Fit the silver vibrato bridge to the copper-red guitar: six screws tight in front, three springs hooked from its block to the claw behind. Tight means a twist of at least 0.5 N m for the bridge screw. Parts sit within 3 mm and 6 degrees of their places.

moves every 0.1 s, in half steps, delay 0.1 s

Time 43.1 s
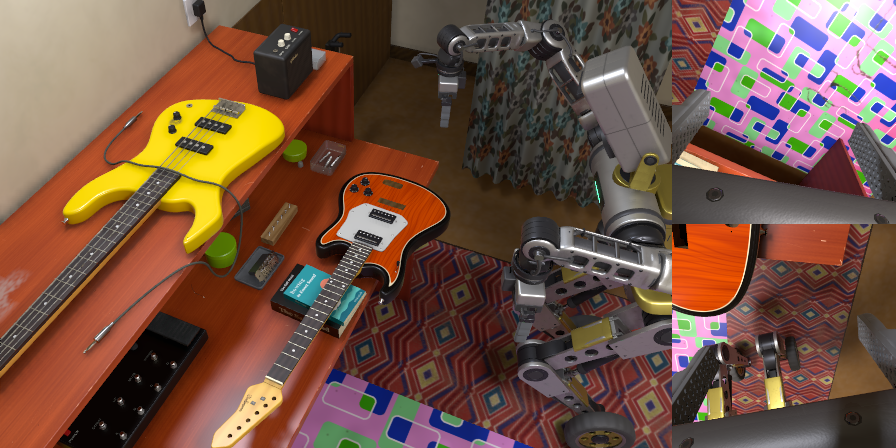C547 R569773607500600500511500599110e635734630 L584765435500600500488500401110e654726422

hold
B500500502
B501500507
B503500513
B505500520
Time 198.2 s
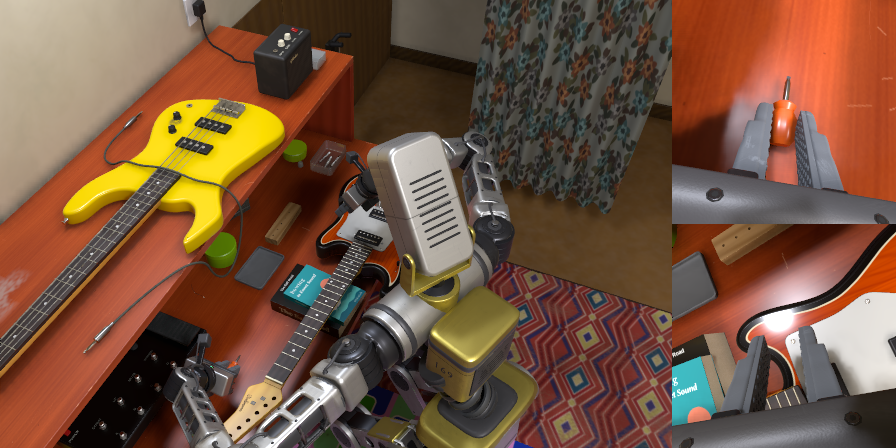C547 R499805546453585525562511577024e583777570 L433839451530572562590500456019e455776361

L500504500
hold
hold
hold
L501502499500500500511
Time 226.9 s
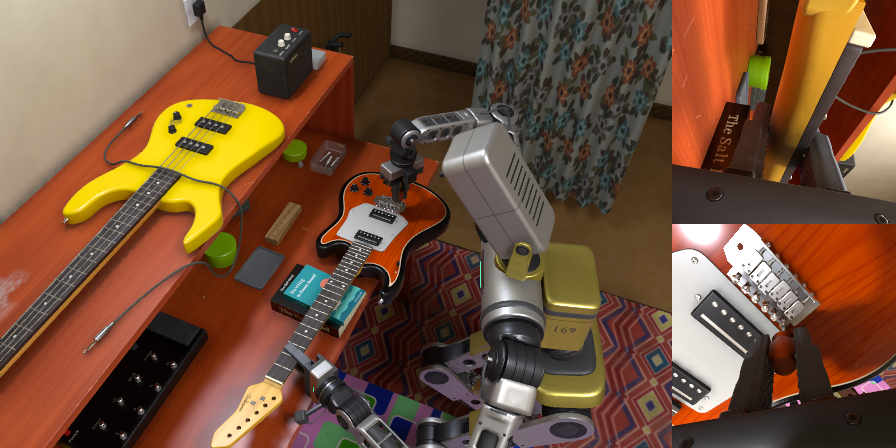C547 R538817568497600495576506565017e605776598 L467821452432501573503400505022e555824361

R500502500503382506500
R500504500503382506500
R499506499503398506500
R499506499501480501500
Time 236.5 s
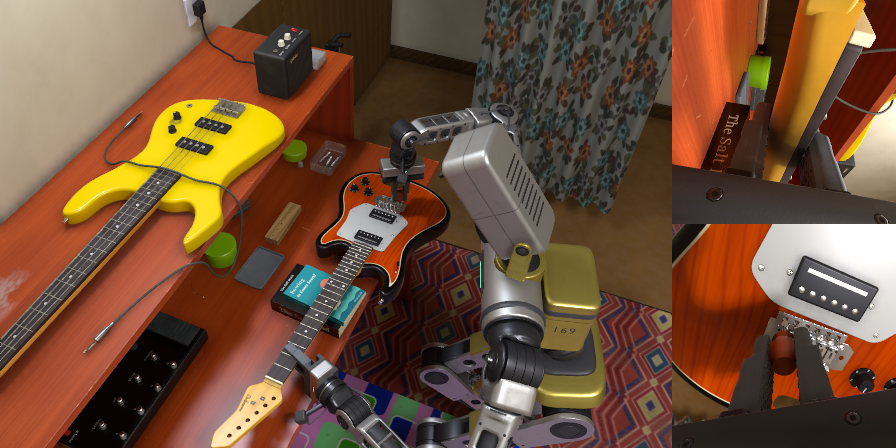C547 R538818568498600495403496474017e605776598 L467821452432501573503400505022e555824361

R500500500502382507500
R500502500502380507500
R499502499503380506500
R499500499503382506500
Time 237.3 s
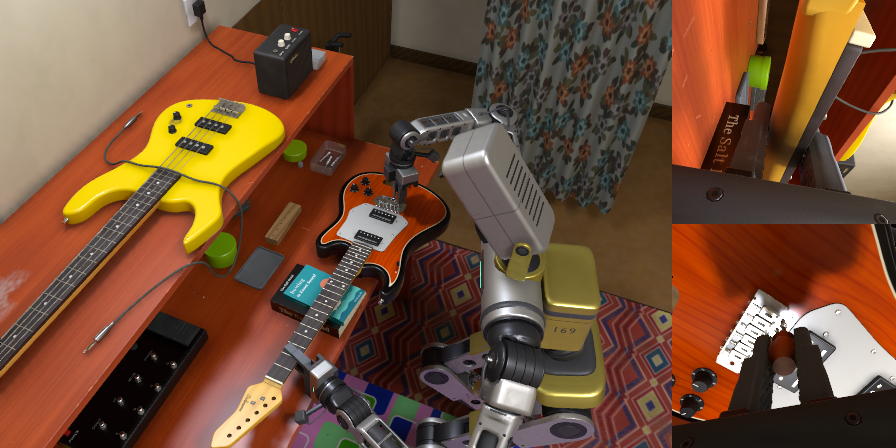C547 R538818568498600495536496407017e605776598 L467821452432501573503400505022e555824361

R499500499502380507500
R499500499502380507500
R500500500503382506500
R500500500503382506500
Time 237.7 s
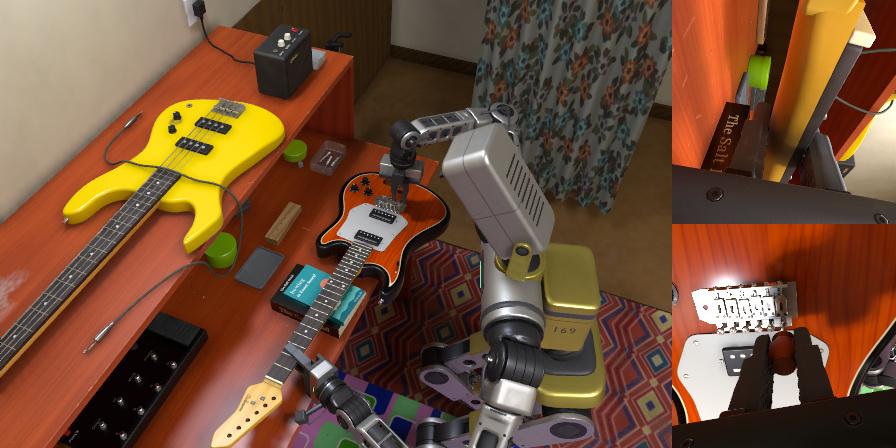C547 R538818568497600495596501470017e605776598 L467821452432501573503400505022e555824361

R500500500503382506500
R500500500503382506500
R500500500503380506500
R500500500503380506500
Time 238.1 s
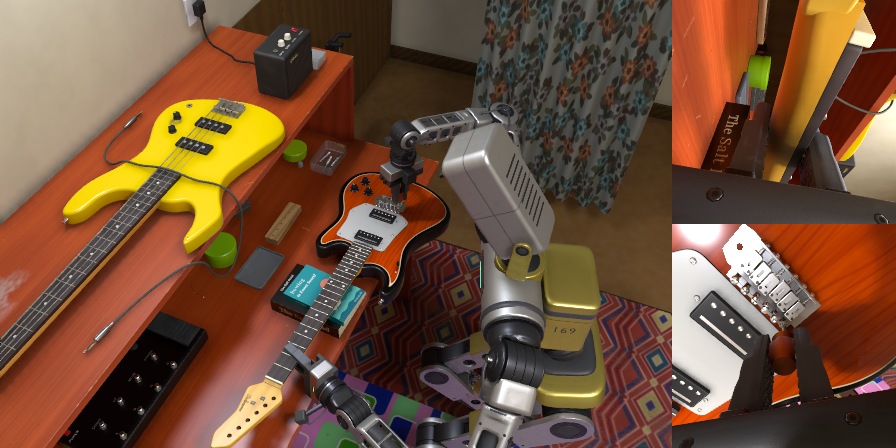C547 R538818568497600495576505565017e605776598 L467821452432501573503400505022e555824361

R501502501503382506500
R500504500503382506500
R500506500503398506500
R500506500501480501500
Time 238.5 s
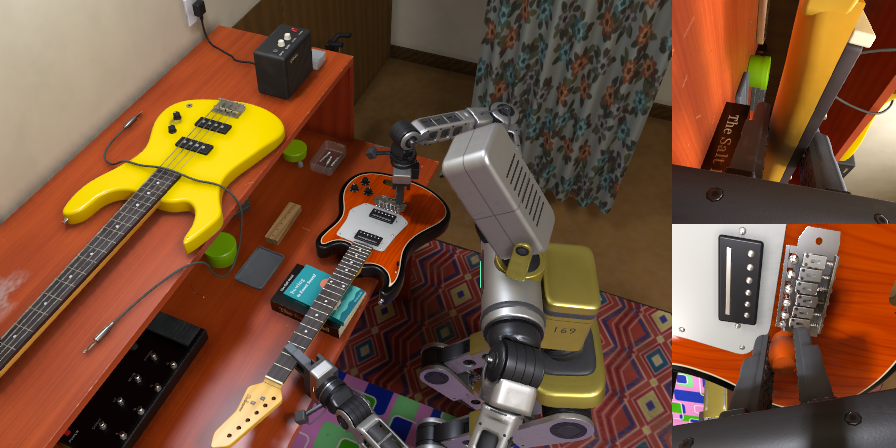C547 R538818568497600495508505600017e605775598 L467821452432501573503400505022e555824361

R499506499498570496500
R499506499497612494500
R499506499497622494500
R500506500498624493500
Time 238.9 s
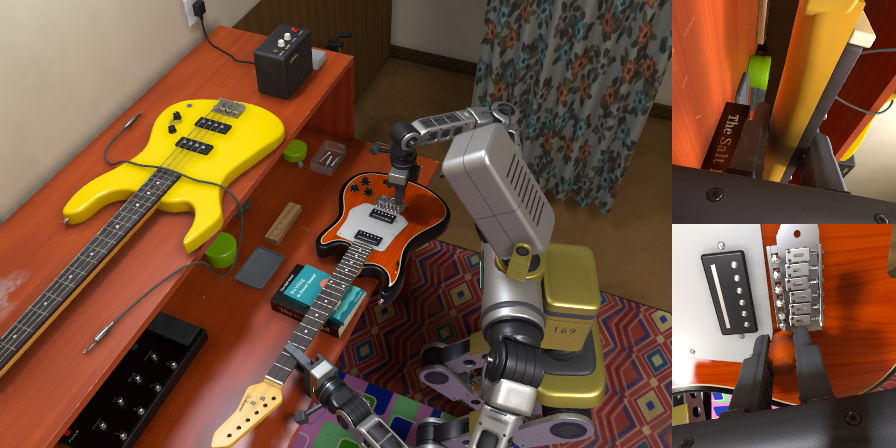C547 R538819568497600495543506590017e606775598 L467821452432501573503400505022e555824361

R499506501497626492500
R499506501497626492500
R499506501498624493500
R499506501498624493500
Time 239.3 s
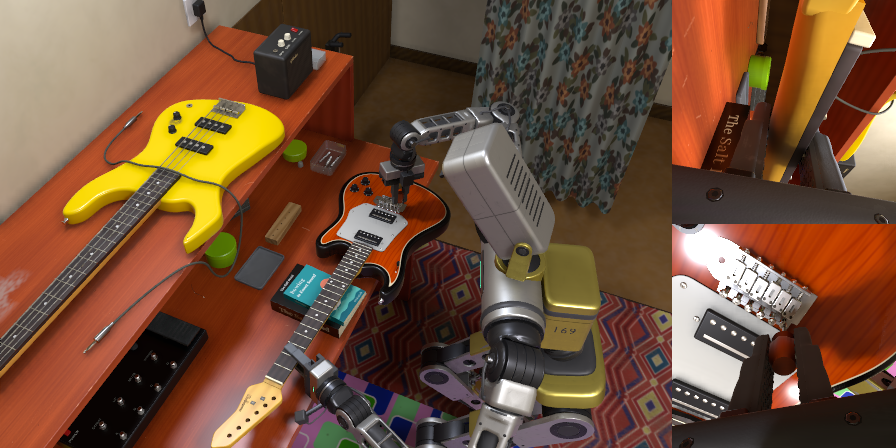C547 R538819568497600494597504522017e606775598 L467821452432502573503400505022e555824361

R499506501497624492500
R500506503498624490500
R500506503498624490500
R500506503497626492500
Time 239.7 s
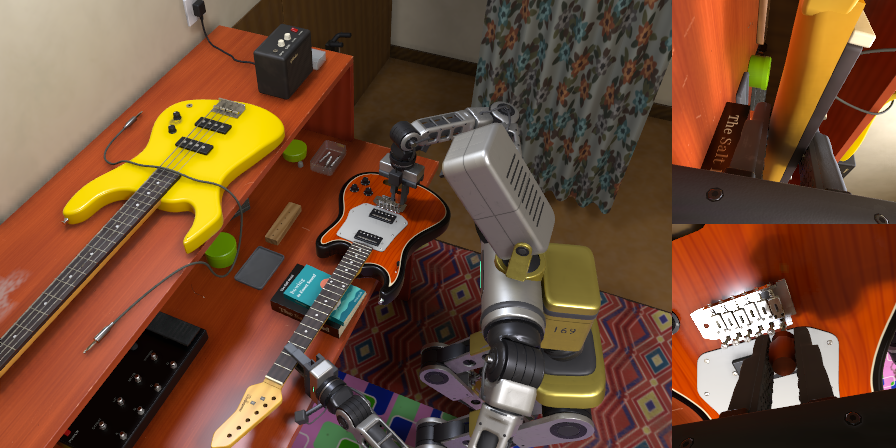C547 R538819568496600495579500438017e605775598 L467821452432502573503400505022e555824361

R500506503497626492500
R501506501498624490500
R501506501497624492500
R503506503495624490500
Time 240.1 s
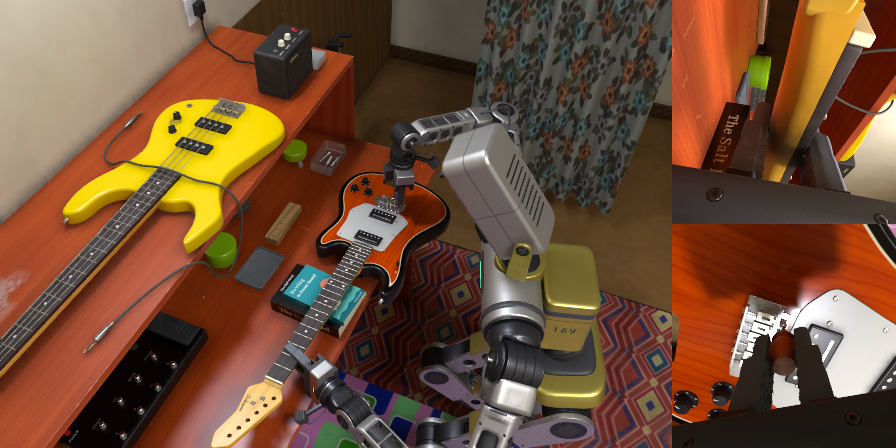C547 R537819568496600495501495400017e605775598 L467821452432502573503400505022e555824361

R503506503495624490500
R501506501495624490500
R503506500495626490500
R503506500495626490500e499506501
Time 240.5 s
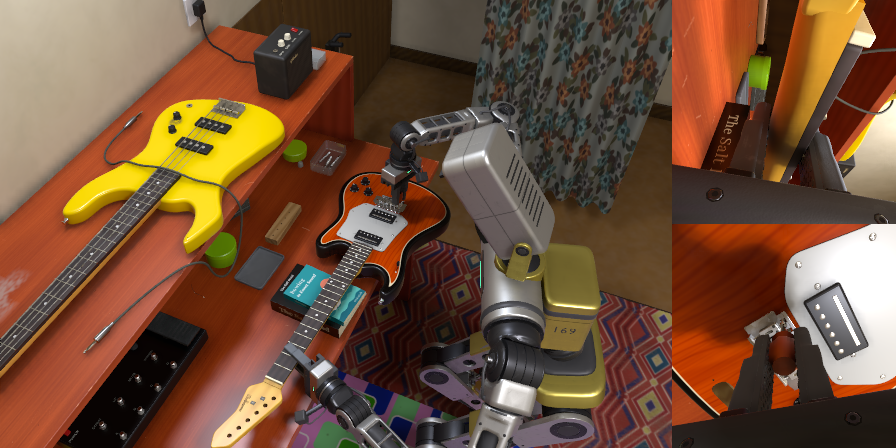C547 R537819568496600496423494437017e606775598 L467821452432501573503400505022e555824361

R503506500494624492500
R503506500494624492500
R503506500495624490500
R501506499494624492500
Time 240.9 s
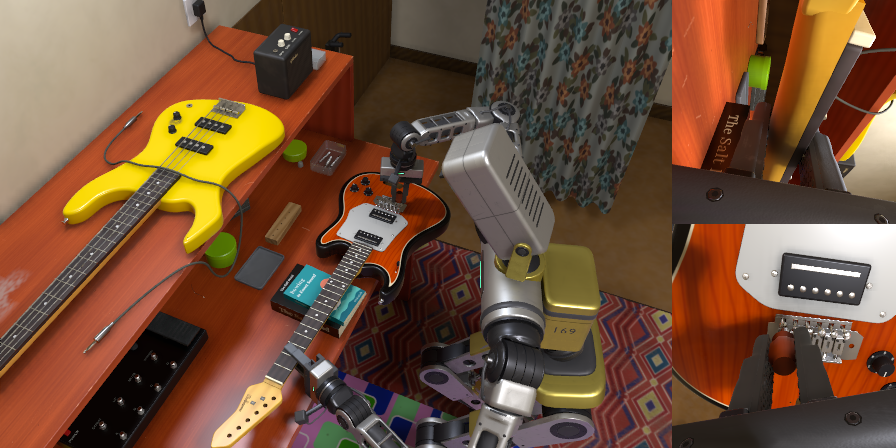C547 R538819568497600496402498522017e606774597 L467821452432501573503400505022e555824361

R501506499495616493500
R501506499497574494500
R500506500497530497500
R500506500499510499500
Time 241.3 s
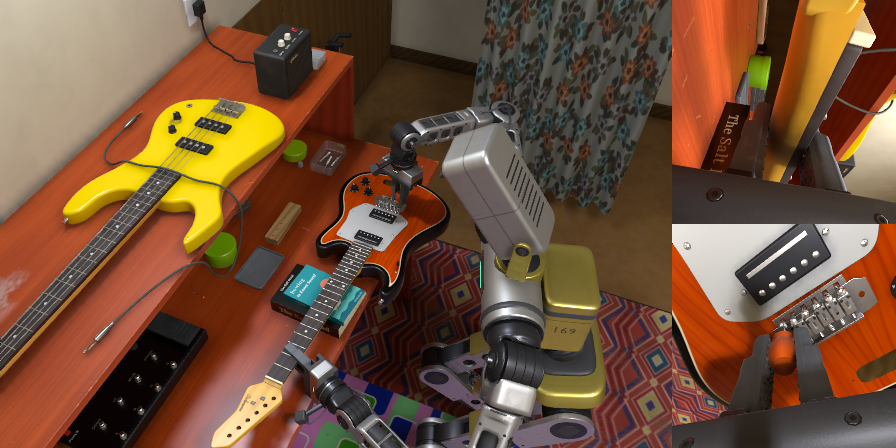C547 R538819568497600495434501576017e606774597 L467821452432501573503400505022e555824361

hold
R500504500499496499500
R500500500501454501500
R500496500502408504500
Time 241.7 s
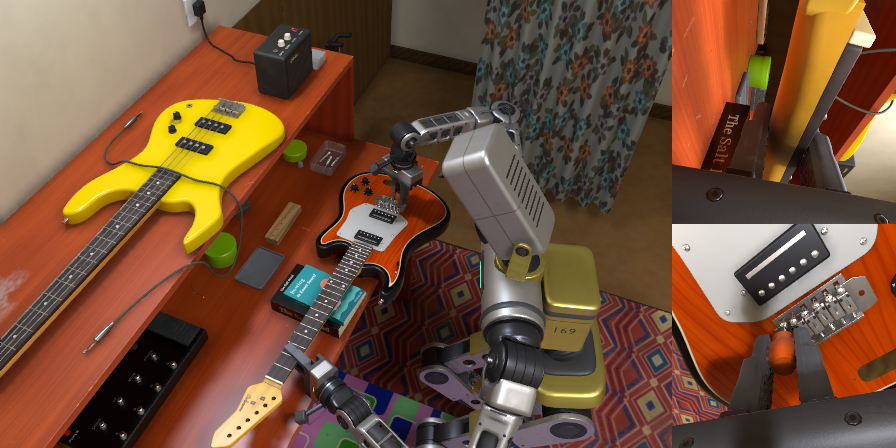C547 R538819568497600495432501573017e606774597 L467821452432501573503400505022e555824361

R500494500502386504500
R500496500503382506500
R497500500505380507500
R497500500503380506500
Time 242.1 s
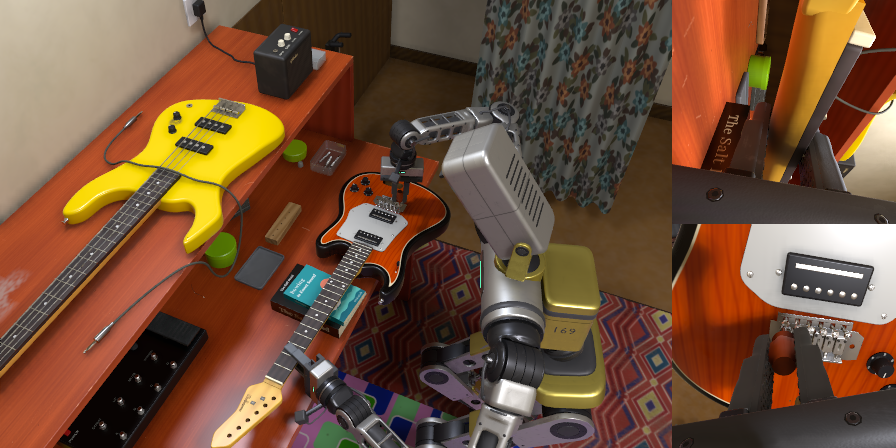C547 R538818569498600495400497497017e605775598 L467821452432501573503400505022e555824361

R499500499503382506500
R499500499502382507500
R499500499502382507500
R500500500503382506500
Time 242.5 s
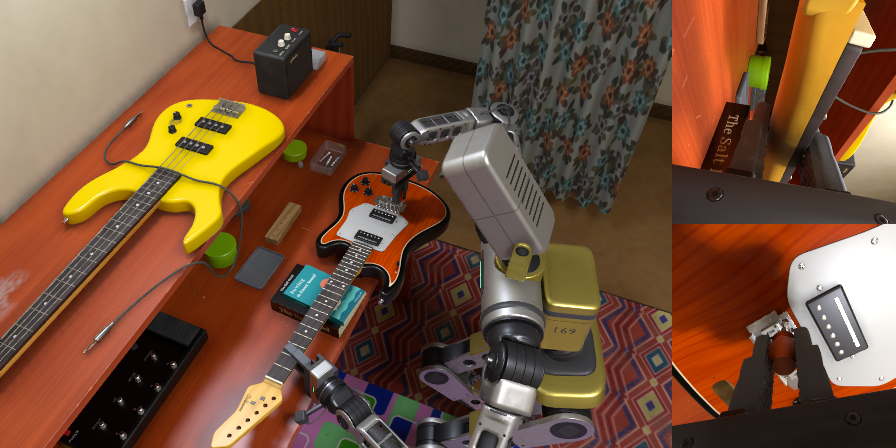C547 R538818568497600495441494420017e605775598 L467821452432501573503400505022e555824361

R500500500503380506500
R499500499503380506500
R499500499503382506500
R500500497503382506500
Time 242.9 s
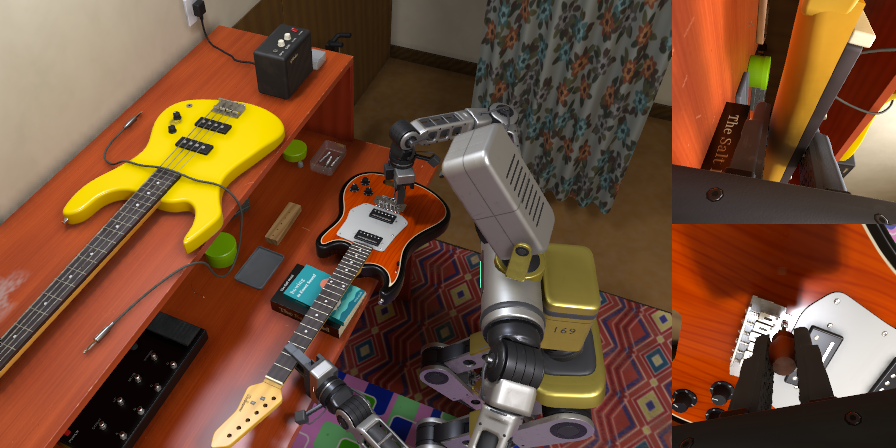C547 R538818568498600495526496403017e605776598 L467821452432501573503400505022e555824361

R500500500502382507500
R500500500502382507500
R500502500503382506500
R500500500503380506500
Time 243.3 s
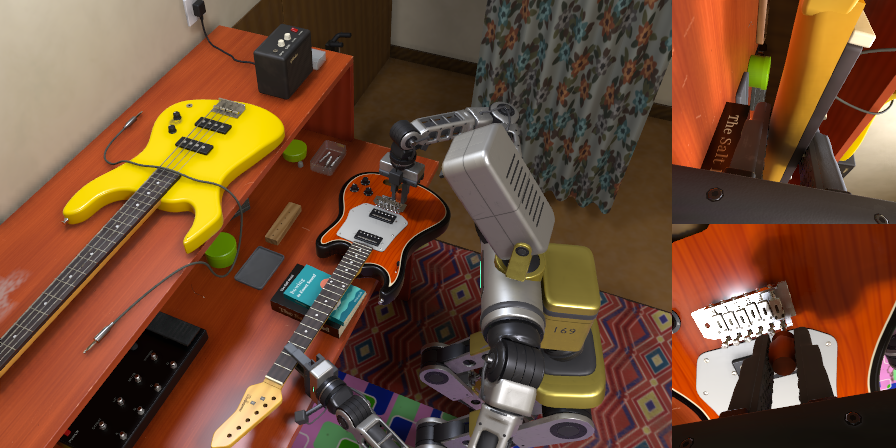C547 R538818568497600495591501459017e605775598 L467821452432501573503400505022e555824361

R500500500503380506500
R500500500503382506500
R500500500503382506500
R500500500503382506500
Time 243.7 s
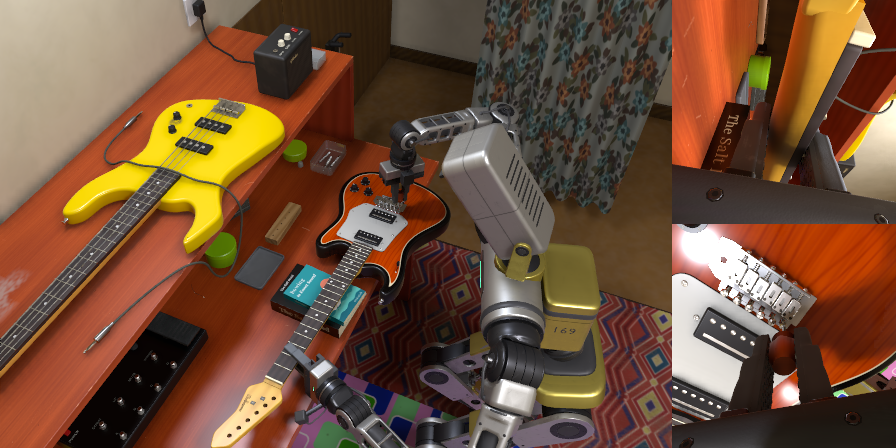C547 R538818568497600495589505546017e605775598 L467821452432501573503400505022e555824361

R500500500503380506500
R500500500503380506500
R500504500503382506500
R500506500503398506500
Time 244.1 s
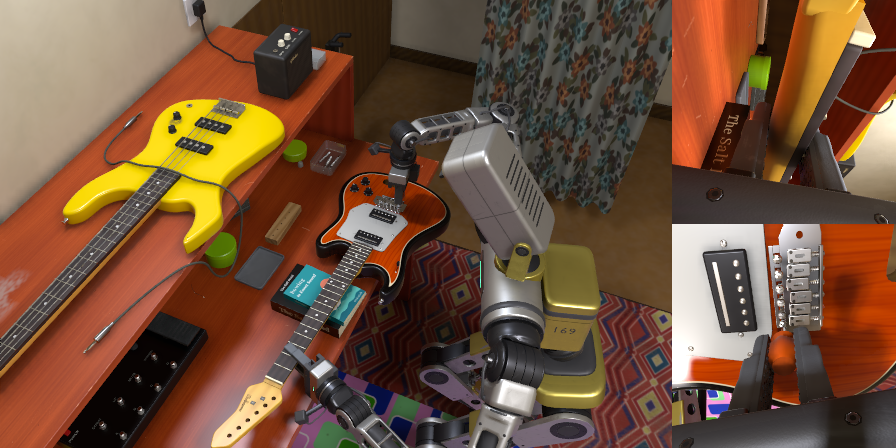C547 R538818568498600495519505598017e605775598 L467821452432501573503400505022e555824361

R500506500501480501500
R500506500498570496500
R499506499497612494500
R499506499497622494500
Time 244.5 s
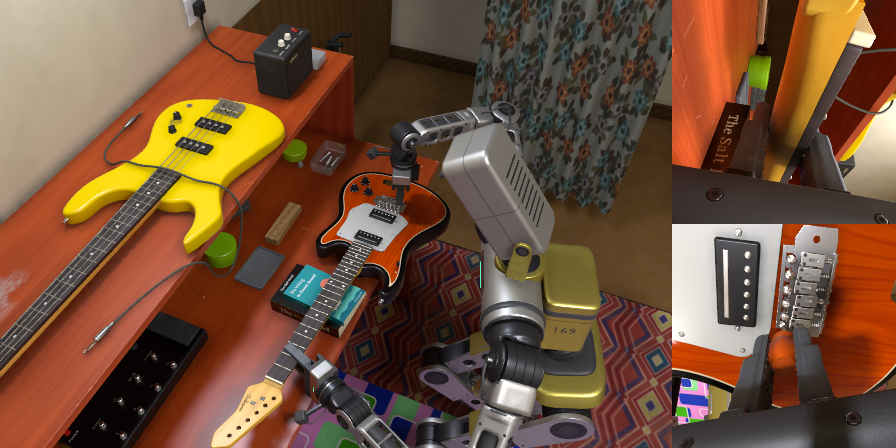C547 R538819568497600495522505597017e606775597 L467821452432501573503400505022e555824361

R499506501495624493500
R499506501497624492500
R499506501498624493500
R499506501498624493500
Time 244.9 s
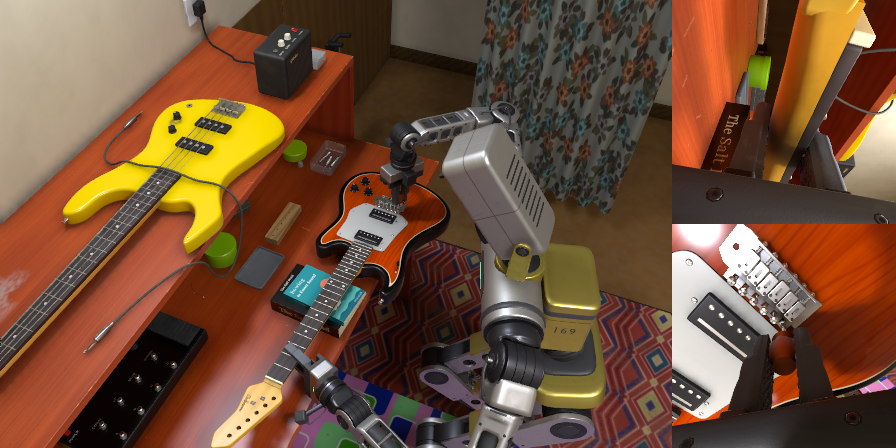C547 R538819568497600495584505554017e606775598 L467821452432501573503400505022e555824361

R499506501497626492500
R500506503497626492500
R500506503498624493500
R500506503498624490500
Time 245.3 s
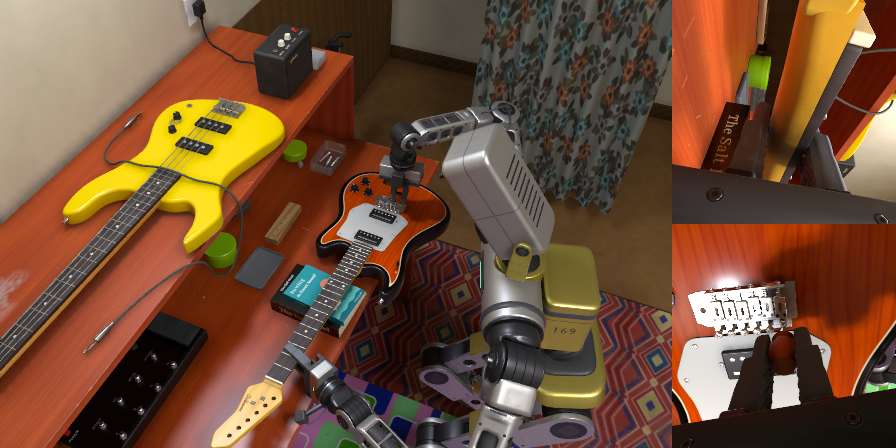C547 R538819568497600494594501467017e606774597 L467821452432501573503400505022e555824361

R500506503498624490500
R502506504497624492500
R503506503497624492500
R503506503498624490500
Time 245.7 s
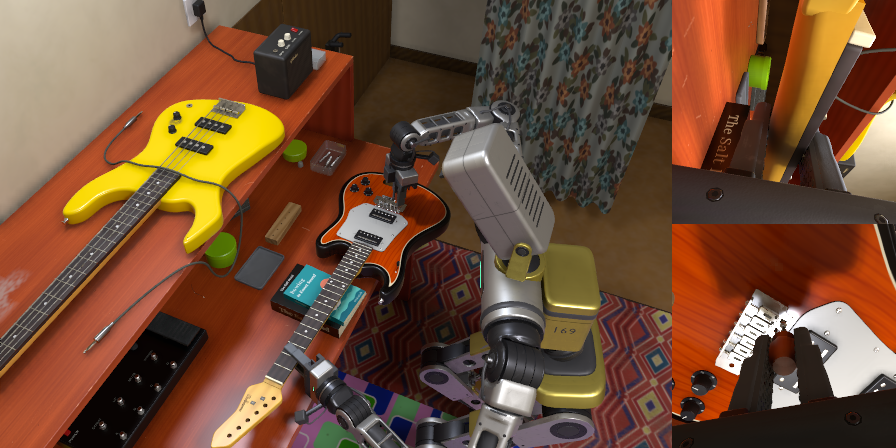C547 R537819568496600495523496403017e606774597 L467821452432501573503400505022e555824361

R503506503495624490500
R503506503495624490500
R504506501495624490500
R504506501495624490500e497510503
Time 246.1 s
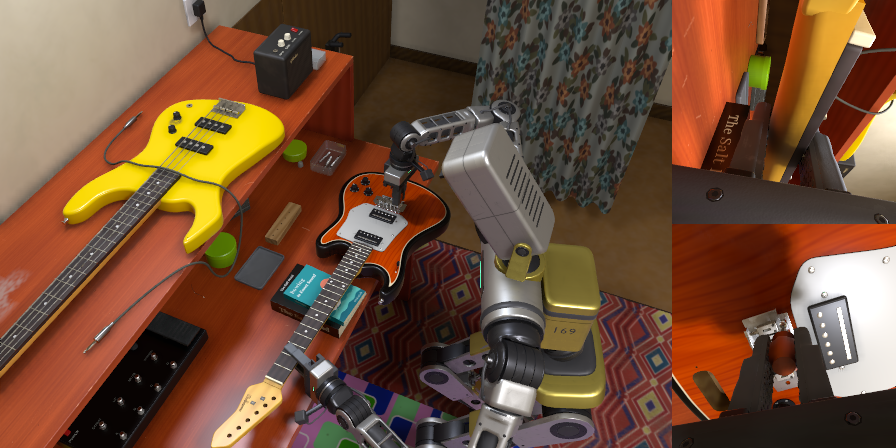C547 R537819568496600495448494415017e606773597 L467821452432501573503400505022e555824361

R503506500495624490500
R503504500495624490500
R503504500495624490500
R503504500494624492500
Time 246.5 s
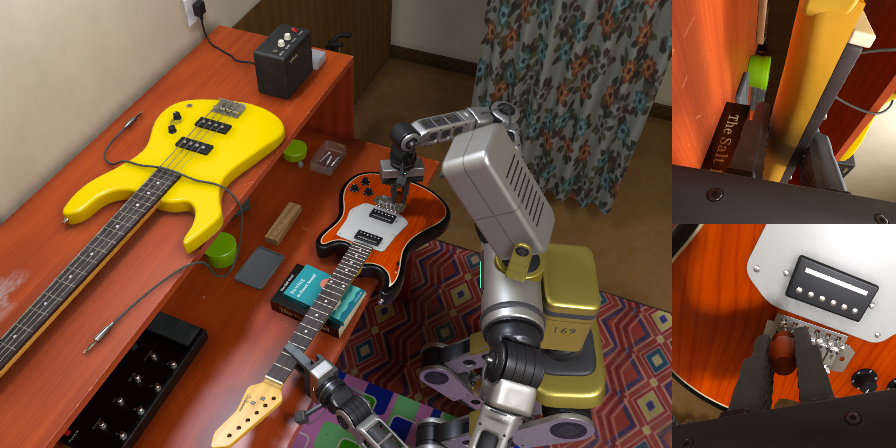C547 R538819568496600496400496499017e606775597 L467821452432501573503400505022e555824361

R501504499494624492500
R501504499495616493500
R501504499497574494500
hold
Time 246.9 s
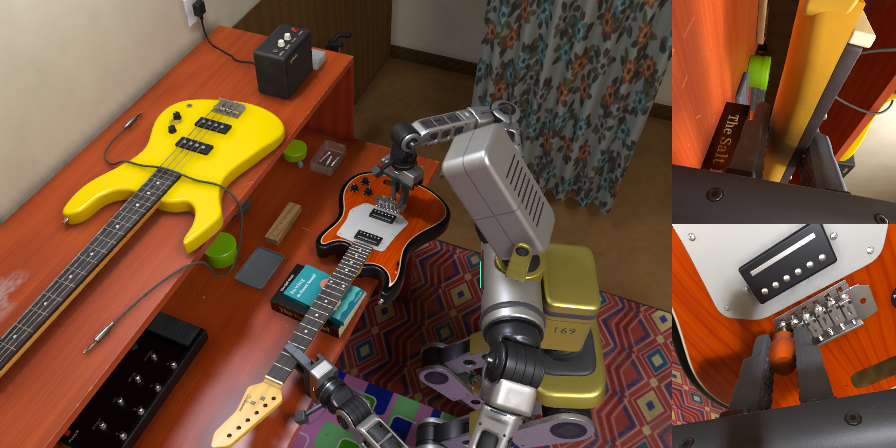C547 R538819568497600496432501573017e606774597 L467821452432501573503400505022e555824361

R500504500499508499500
hold
hold
R499498499500454500500
